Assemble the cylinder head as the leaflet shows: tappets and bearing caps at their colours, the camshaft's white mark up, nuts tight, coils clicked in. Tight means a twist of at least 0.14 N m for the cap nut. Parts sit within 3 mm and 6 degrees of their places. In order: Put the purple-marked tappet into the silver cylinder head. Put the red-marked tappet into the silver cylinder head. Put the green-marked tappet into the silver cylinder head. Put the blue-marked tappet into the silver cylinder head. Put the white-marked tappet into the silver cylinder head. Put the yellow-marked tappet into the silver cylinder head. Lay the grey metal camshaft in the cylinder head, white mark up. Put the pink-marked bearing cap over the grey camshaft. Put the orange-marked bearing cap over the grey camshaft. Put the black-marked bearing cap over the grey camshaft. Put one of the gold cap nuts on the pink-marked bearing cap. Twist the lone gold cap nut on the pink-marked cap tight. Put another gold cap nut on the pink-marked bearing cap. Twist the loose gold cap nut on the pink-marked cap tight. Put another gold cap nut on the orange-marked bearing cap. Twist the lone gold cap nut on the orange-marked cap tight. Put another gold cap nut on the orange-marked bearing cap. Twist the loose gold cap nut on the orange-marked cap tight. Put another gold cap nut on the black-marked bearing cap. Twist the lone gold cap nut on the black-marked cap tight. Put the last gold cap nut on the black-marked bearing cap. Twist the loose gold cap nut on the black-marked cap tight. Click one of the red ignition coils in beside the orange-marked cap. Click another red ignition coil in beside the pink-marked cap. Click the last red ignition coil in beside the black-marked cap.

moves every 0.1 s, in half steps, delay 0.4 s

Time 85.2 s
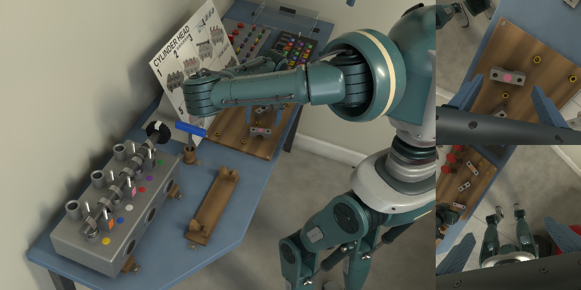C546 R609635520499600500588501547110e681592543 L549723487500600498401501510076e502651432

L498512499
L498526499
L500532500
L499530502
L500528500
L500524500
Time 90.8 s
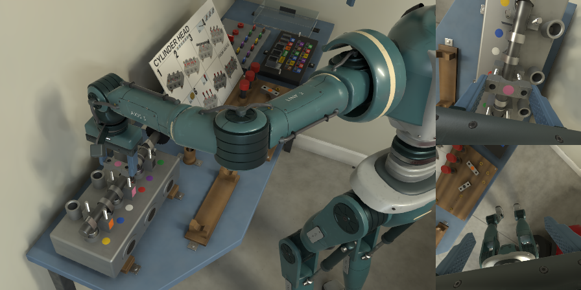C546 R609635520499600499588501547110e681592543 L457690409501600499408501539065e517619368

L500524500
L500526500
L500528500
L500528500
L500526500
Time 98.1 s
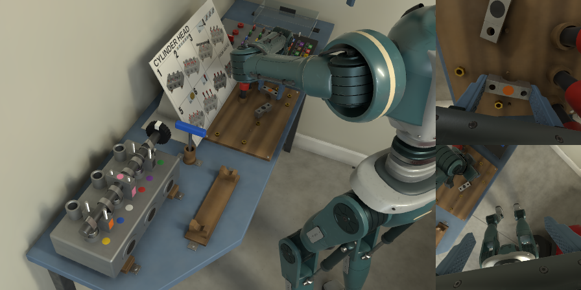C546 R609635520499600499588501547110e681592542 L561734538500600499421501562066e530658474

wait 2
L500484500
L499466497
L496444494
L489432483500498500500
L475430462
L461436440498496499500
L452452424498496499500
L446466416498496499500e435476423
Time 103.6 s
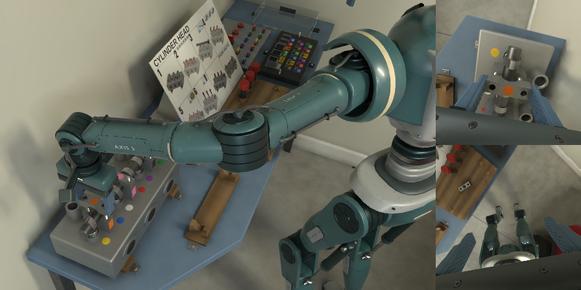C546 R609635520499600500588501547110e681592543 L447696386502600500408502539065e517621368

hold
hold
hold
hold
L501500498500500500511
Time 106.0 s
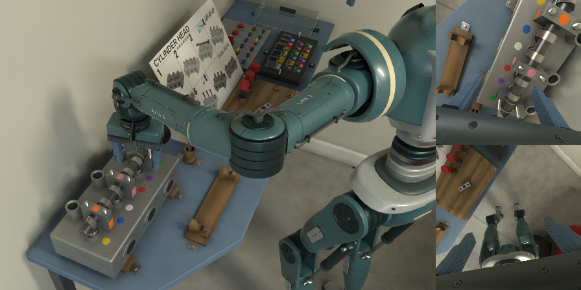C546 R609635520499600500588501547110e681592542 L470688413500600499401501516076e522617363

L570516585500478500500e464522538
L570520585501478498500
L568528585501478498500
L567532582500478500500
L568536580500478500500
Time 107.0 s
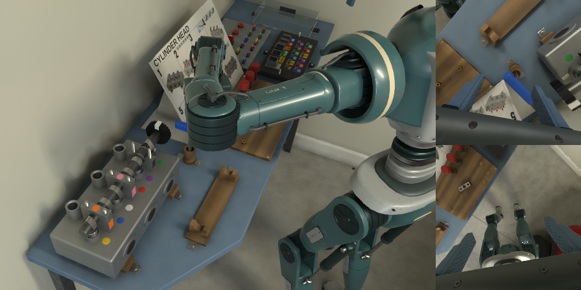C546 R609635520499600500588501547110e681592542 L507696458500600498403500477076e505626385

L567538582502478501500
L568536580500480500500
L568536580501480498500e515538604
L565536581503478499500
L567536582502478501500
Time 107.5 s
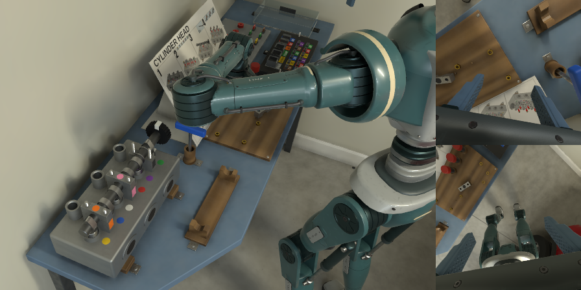C546 R609635520500600500588501547110e681592542 L525705480500600498409499458076e498637412

L566536578500480500500
L560536571500482500500
L551534562502484501500
L533532539502488501500
L513530517
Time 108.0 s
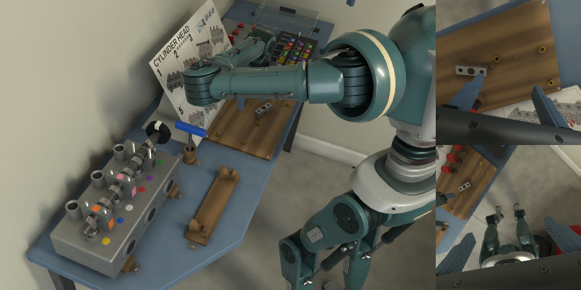C546 R609635520499600500588501547110e681592542 L543715501500600498419499441076e503649440

L502518505
L499506502
hold
hold
L501512498
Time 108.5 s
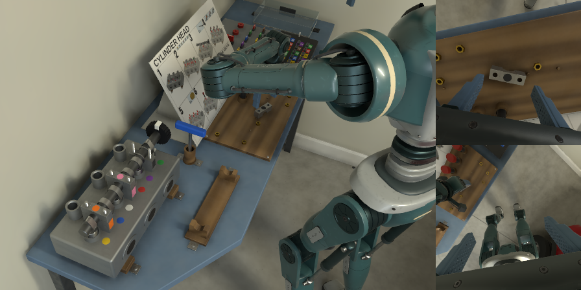C546 R609635520499600500588501547110e681592542 L554724514499600498427498431076e512656454

L501526498e502504501
L501532498
L500528500
L501528498
L500524500
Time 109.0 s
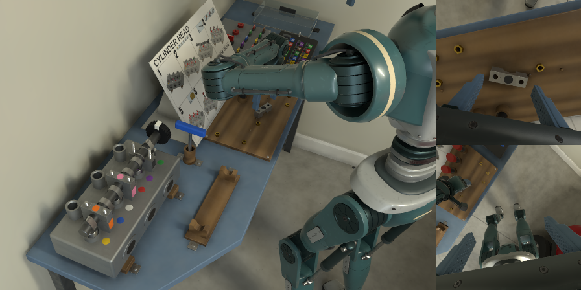C546 R609635520499600500588501547110e681592542 L554727514500600499427499432076e512657454

L500514500
L502506501501500498500
L500502500
L498500499500500500460
L500498500500500500460
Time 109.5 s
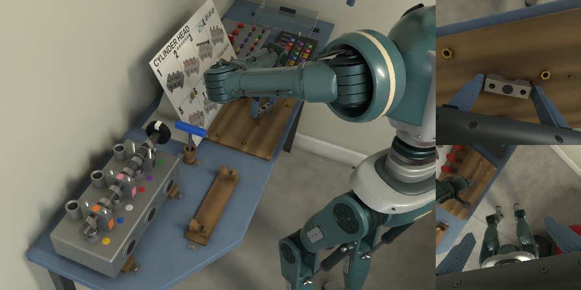C546 R609635520499600500588501547110e681592542 L554734514500600499427499432076e514660454

L500498500500500500460
L500500500500500500460
L500500500500500500490
L500500500500500500490
L500500500500500500490
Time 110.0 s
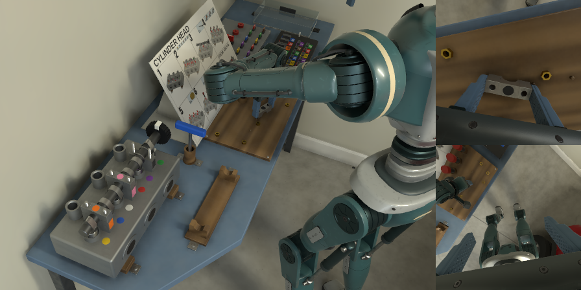C546 R609635520499600500588501547110e681592542 L554734514500600499427499432066e514660454

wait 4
L500482500
L499464497
L489444490500504500500
L474436476500508500500
L454440457500516500500
L436454440498524499500e454456429
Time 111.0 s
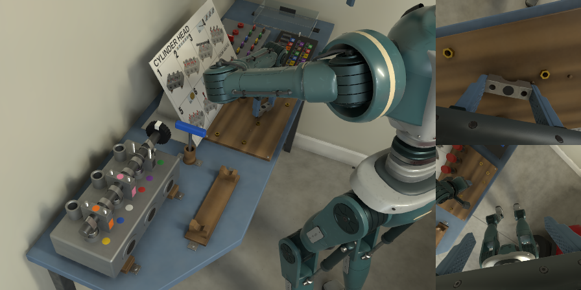C546 R609635520499600499588501547110e681592542 L554732514500600499427499432065e513660454

L425462430498528499500e456454417
L423464429500528500500
L423464427500528500500
L425464428500528500500
L423464427497528501500
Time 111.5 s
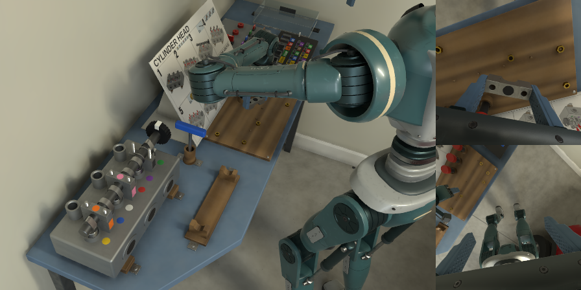C546 R609635520499600499588501547110e681592542 L543718504500600499418500443065e505651444

L423466427497528501500
L423464427500530500500
L425464430500528500500
L425464430500528500500
L423464429499528502500
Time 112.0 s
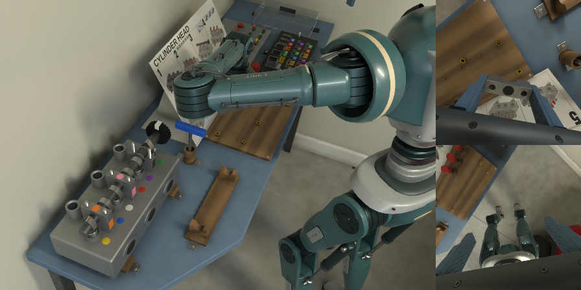C546 R609635520499600499588501547110e681592542 L522708484501600499406500466065e498640418

L423464427499530502500
L423464427498530499500
L423464429498528499500
L425466430500528500500
L423466427500528500500
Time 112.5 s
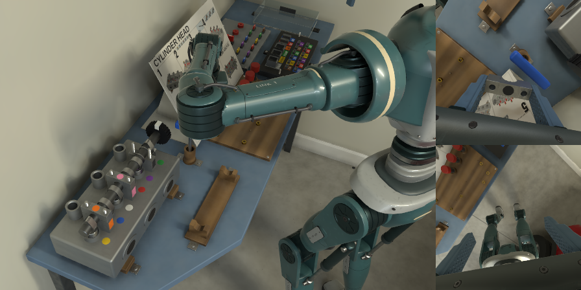C546 R609635520499600499588501547110e681592542 L502699466501600499400500491065e501630394

L423464427500530500500e521490463
L425464428499530502500
L428472431499528502500
L443494445499522502500
L462518464500518500500
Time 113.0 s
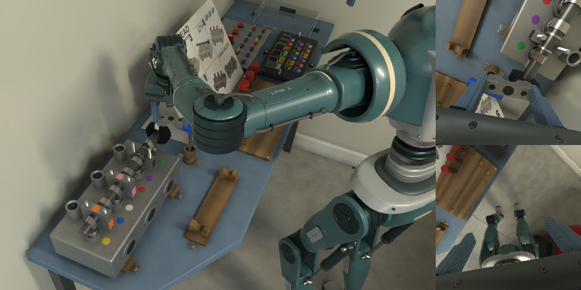C546 R609635520499600499588501547110e681592542 L482689446502600499401502517065e508623379

L479530482498512499500
L491530495
L500520500499502502500
hold
hold
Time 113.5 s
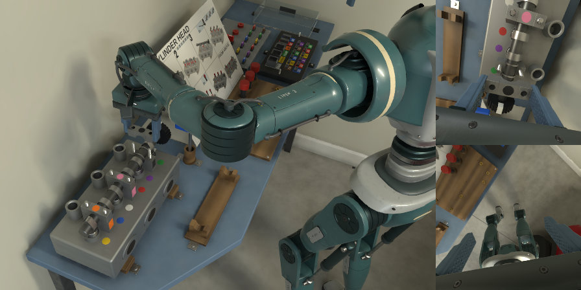C546 R609635520499600500588501547110e681592542 L467687432502600499407502537065e512622374

hold
L500510500
L500522500
L500526500
L500524500
L500526500
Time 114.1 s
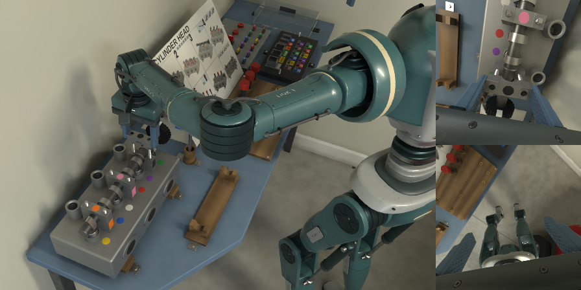C546 R609635520499600500588501547110e681592542 L467691432501600499408502539065e511622374

L499528502
L500530500
L500526500
L500514500
L500504500
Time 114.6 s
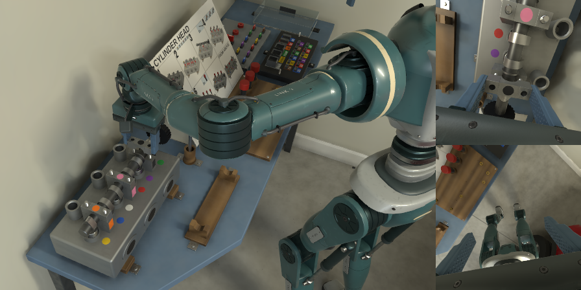C546 R609635520499600500588501547110e681592542 L467697432501600499408502539065e510622376

hold
hold
L500502500500500500511
hold
hold
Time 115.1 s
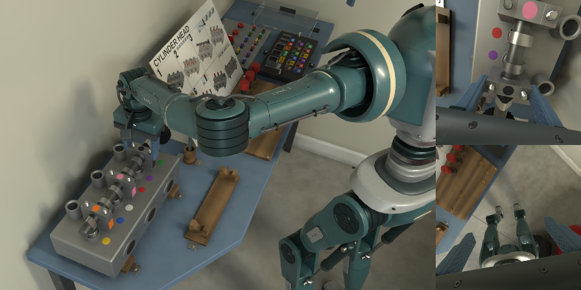C546 R609635520499600500588501547110e681592542 L467702432501600499408502539065e509622377

hold
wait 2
L500482500
L500464500500498500500
L504444506500494500500
L513436513500490500460
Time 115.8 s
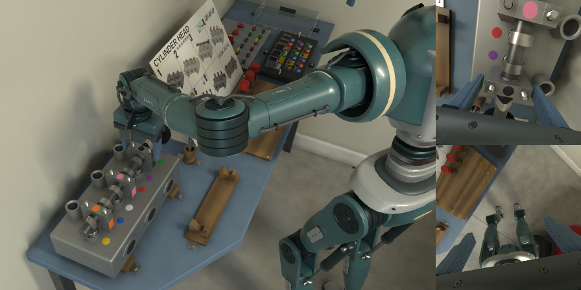C546 R609635520499600499588501547110e681592542 L467702432501600499408502539076e509623377

L528448531500484500460
L545472549500474500460
L560500567498468499460
L568524574500466500467
L570536575500464500500
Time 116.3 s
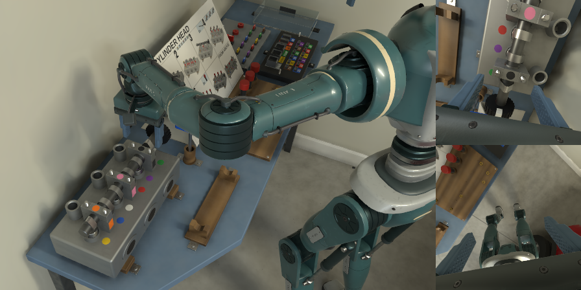C546 R609635520499600500588501547110e681592542 L468690434501600499406501534071e511621375

L570538575501462498500
L571538577501462498500
L571538577500462500500
L571538575500464500500
L570538575502464501500e476524570
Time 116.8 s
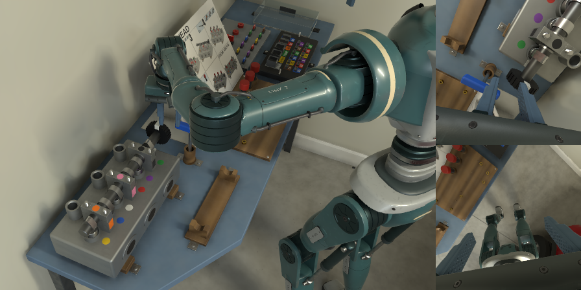C546 R609635520499600500588501547110e681592542 L485693452501600498400501504026e507624381

L570540575502462501500e481528580
L566542573500464500500
L559560562501466498500
L546574552503470499500
L531580534502476501500
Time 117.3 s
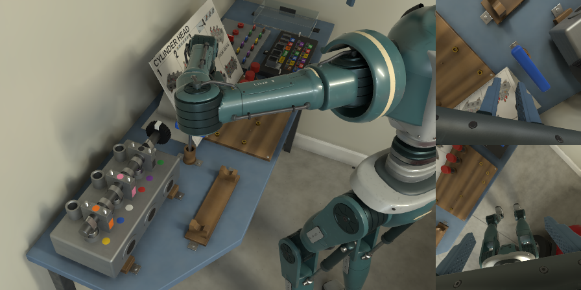C546 R609635520500600500588501547110e681592542 L503704472500600498404500471025e500631398

L516578516500484500500
L507562504500492500500
L502542501500496500500
L498520499
hold
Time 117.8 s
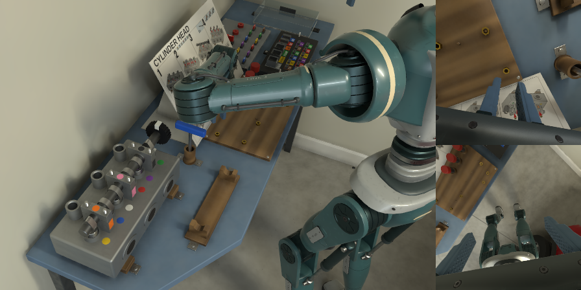C546 R609635520499600500588501547110e681592542 L516721485500600498415499447025e498642416

L500500500
hold
L500502500
L500510500
L500520500
L500524500
L500524500
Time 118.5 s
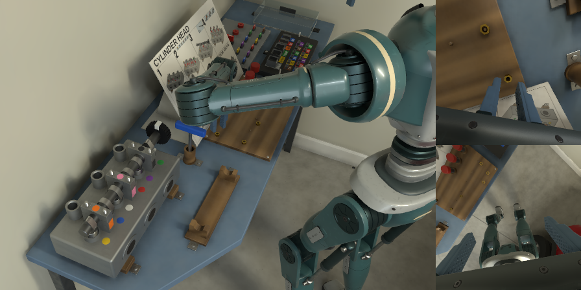C546 R609635520499600500588501547110e681592542 L516729486501600498417499444025e499646419

L500520500
L500518500
L500510500
hold
hold
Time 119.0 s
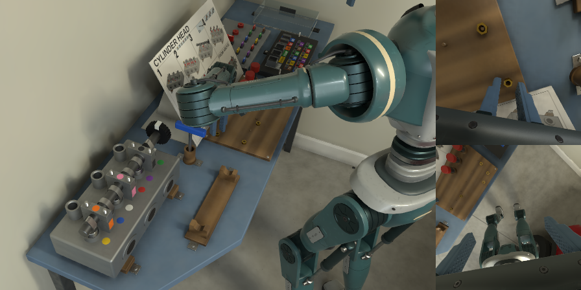C546 R609635520499600499588501547110e681592542 L516734486501600498417499444025e500648420

L500500500502500501475
hold
hold
hold
hold
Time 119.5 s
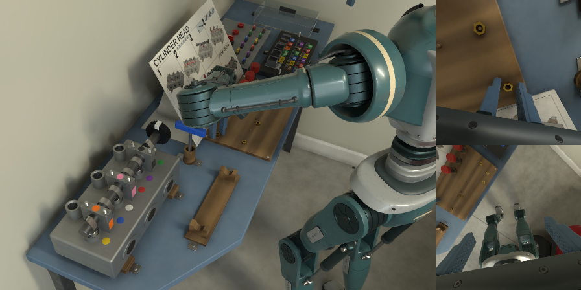C546 R609635520499600500588501547110e681592542 L516736486501600498417499444025e500649421

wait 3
L500482500500496500500e496486501
L500462500500492500500
L498436499500486500500
L496420494498480499500
L487416487500472500500
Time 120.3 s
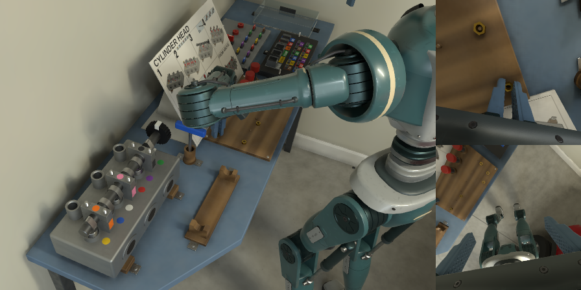C546 R609635520499600500588501547110e681592542 L516736486500600499417500444012e500649420

L482426479500466500500
L477438473500462500500
L476450473498462499500
L474460470498462499500
L474466470500462500500
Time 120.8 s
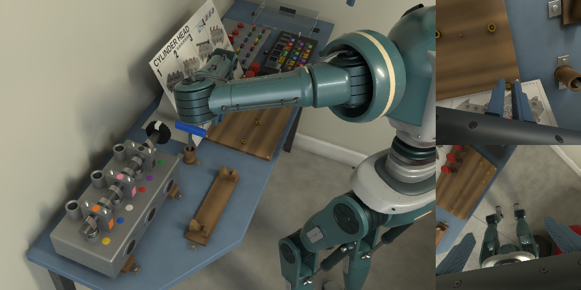C546 R609635520499600499588501547110e681592542 L515720484500600499427499432012e498642415

L473470468500462500500
L471472469500462500500
L471474467500462500500
L471476467500462500500
L471476467500462500500
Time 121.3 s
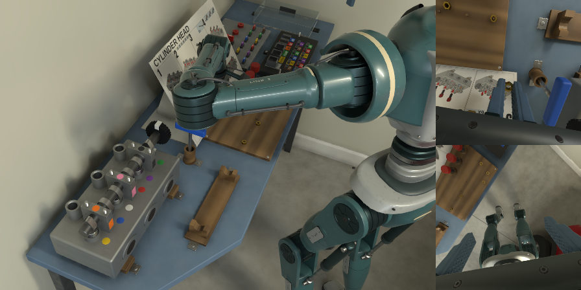C546 R609635520499600499588501547110e681592542 L509706477500600498455499411012e498635405

L471478467500462500500
L471480467500462500500
L471482467500462500500
L470484464498462499500
L470486464498464499500
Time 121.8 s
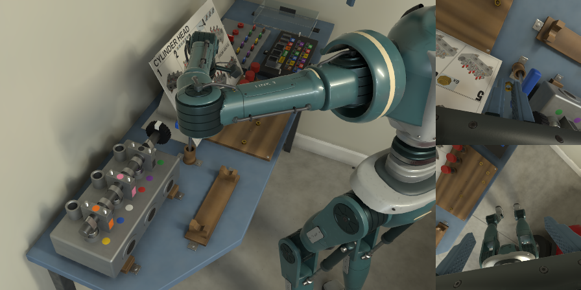C546 R609635520499600499588501547110e681592542 L501699468500600499489499401012e501630395

L470486464500464500500
L470488464500462500500
L468490464500462500500
L468492464500462500500
L468494464500462500500
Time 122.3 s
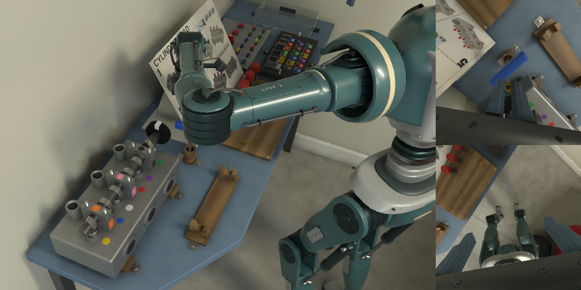C546 R609635520499600499588501547110e681592542 L493695459501600498523498403012e504627387

L468496464499462502500
L466498463499462502500
L467500461500462500500
L467500461500462500500
L467500461500464500500e510500484
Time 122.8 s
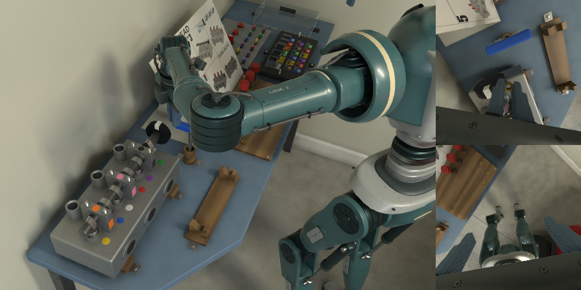C546 R609635520499600499588501547110e681592542 L485692450501600499556498417012e507623380

L467500461500464500500
L466500463500462500500
L467500461500462500500
L467500461500462500500
L467500461499462502500
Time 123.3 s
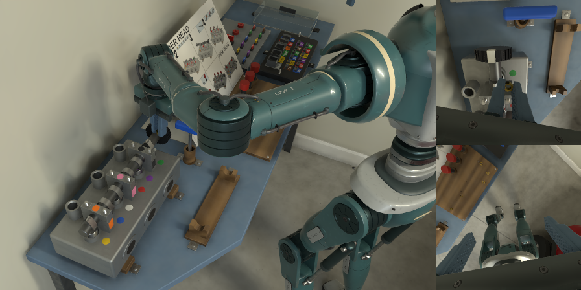C546 R609635520499600499588501547110e681592542 L476692439501600498581498441012e510621376

L469500462499462502500
L469500462500462500500
L466500463500464500500
L466500463500464500500
L467500461500462500500
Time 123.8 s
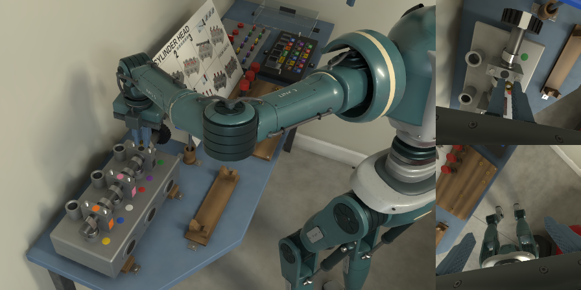C546 R609635520499600500588501547110e681592542 L467692429501600499596499473012e512620373

L467500461500462500500
L466500463500464500500
L471500469498468499500
L477500473497474501500
L488500485499484502500
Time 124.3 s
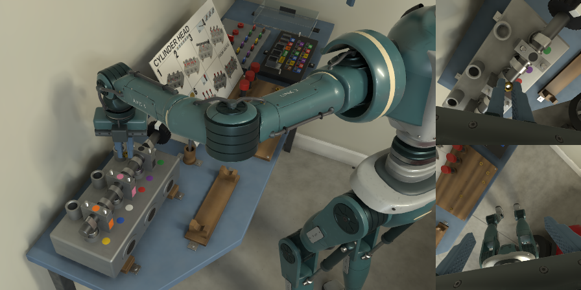C546 R609635520499600499588501547110e681592542 L458692419502600499600499508012e513620372

L496500494
hold
L500500500
L500502500
L500510500500496500500
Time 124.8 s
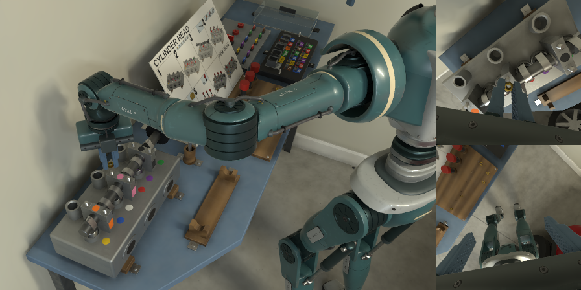C546 R609635520499600499588501547110e681592542 L452692412501600499594499534012e513620373

L500520500500492500500
L500522500
L500520500500496500500
L500518500
L500514500500508500500
L500508500500546500500
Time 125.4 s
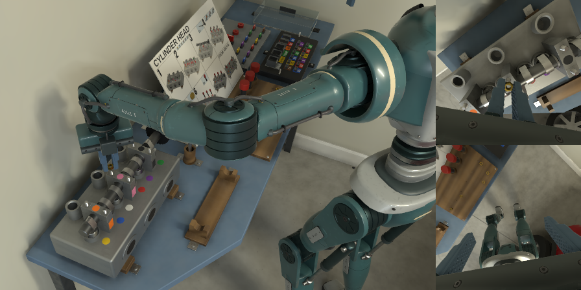C546 R609635520499600500588501547110e681592542 L452694412501600499593499537012e512620373

L500508500500586500500e498508499
L500508500500606500500e498510499
L498508499501610498500
L498508499501610498500
L498508499500612500500
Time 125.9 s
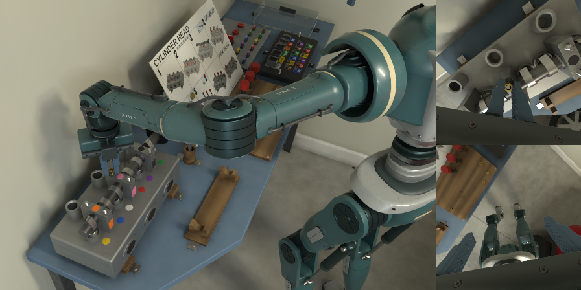C546 R610635520499600500588501547110e681592542 L452697412501600499597499526012e512620374

L498508499500612500500
L498508499500612500500
L498508499500612500500
L498508499500612500500
L498508499500612500500
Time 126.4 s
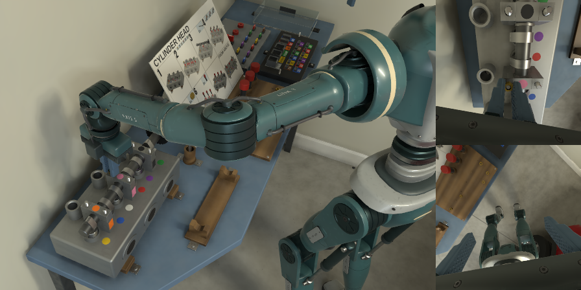C546 R610635520499600499588501547110e681592542 L452697412501600499575498434012e512621374

L498508499500612500500e501506498
L498508499500610500500e501508498
L498508499500612500500e500506500
L498508499500612500500
L498508499500612500500
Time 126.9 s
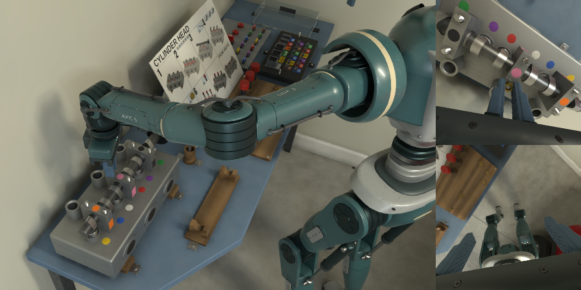C546 R610635520499600499588501547110e681592542 L452697412501600499484499401012e512621374

L498508499500612500500
L498508499500612500500
L500508500500610500500
L500506500500610500500
L500506500500612500500
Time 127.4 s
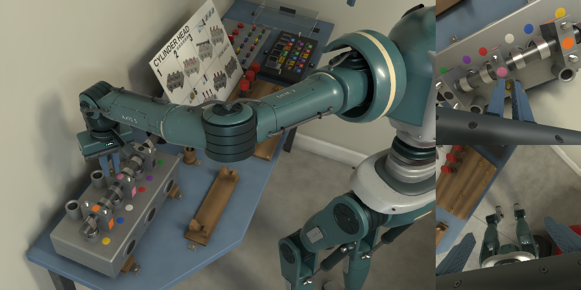C546 R610635520499600499588501547110e681592542 L452697412502600499408501461012e512622373

L500506500500612500500
L500506500500612500500e498508499
L500506500500612500500
L500506500500612500500
L500506500500604500500
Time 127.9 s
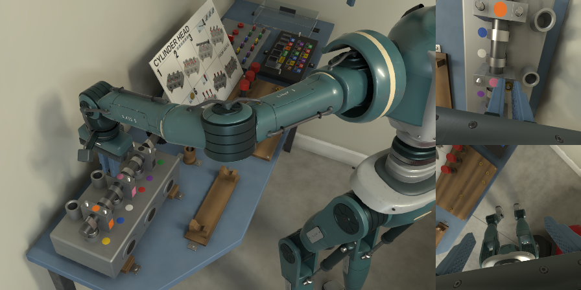C546 R609635520499600500588501547110e681592542 L452697412502600499418502557012e512622373

L500506500500568500500
hold
L500506500500506500500
hold
hold
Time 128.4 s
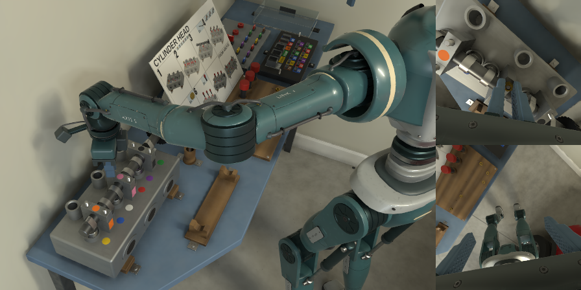C546 R609635520499600500588501547110e681592542 L452697412501600499502501600012e512622373

L500506500500500500510
L500506500500500500509
hold
hold
hold
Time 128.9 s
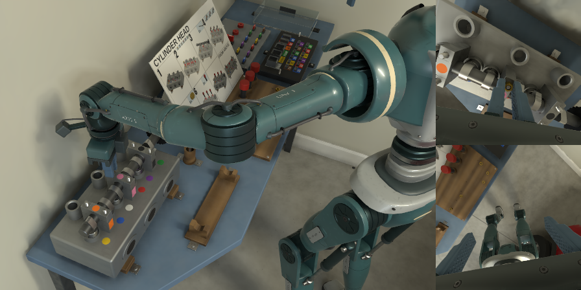C546 R609635520499600499588501547110e681592542 L452697412501600499514501599012e512622373

L500498500
L498498499500492500500
L500498500500456500500
L500498500500416500500
L500500500500394500500
L500500500500390500500e498506499
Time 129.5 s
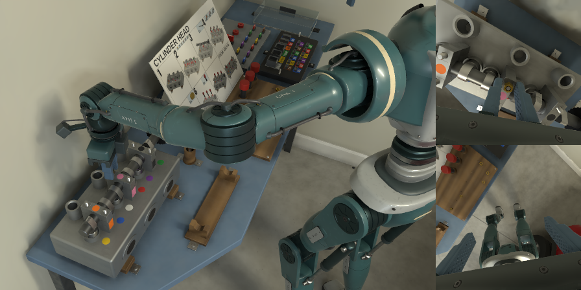C546 R609635520499600499588501547110e681592542 L452698412501600499514501599021e512622373

L500500500500390500500
L499500502500390500500
L500500500500390500500
L500500500500390500500
L500500500500390500500
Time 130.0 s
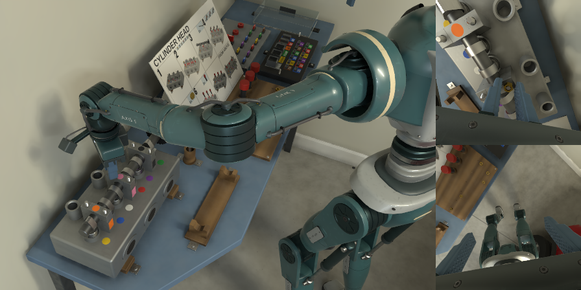C546 R609635520499600500588501547110e681592542 L452698411502600499445502584021e512622373

L500500500500390500500
L500500500500390500500
L500500500500392500500
L500500500500390500500e501504498
L500500500500390500500
